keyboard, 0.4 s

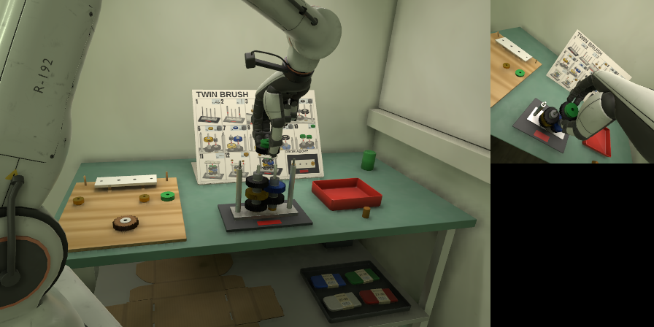R 67 260 817, -1 100 0, -26 0 97, 51, tips 22 31 176, 33 103 178, 9 103 177, -14 60 80, -31 59 72. Base. Camera 459, 2 36 93, 100 -5 0

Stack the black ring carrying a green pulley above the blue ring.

> d20 f21 w4 e1 x14
